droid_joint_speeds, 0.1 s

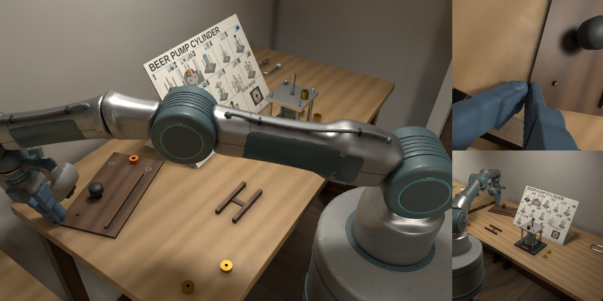R joints -37 73 30 -7 89 -77, 632 410 23, -9 -22 -97, -90 -40 17, 3. Torso joints 125. Base. Camera -65 611 695, 52 -58 -62, -75 -66 0

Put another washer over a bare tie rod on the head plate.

[0.00, 0.01, -0.09, 0.00, 0.09, -0.01, 0.93, 0.000, 0.000, 0.000, 0.00]
